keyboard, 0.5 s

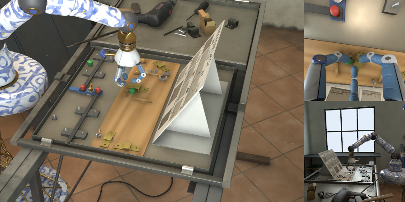R -77 1080 1531, -1 100 0, 59 0 80, 25, tips 0 -21 133, 17 10 133, -18 10 133. Base. Camera 2024, 1 61 80, 100 -1 0

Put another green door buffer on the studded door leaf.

> d15 f8 s16 q1
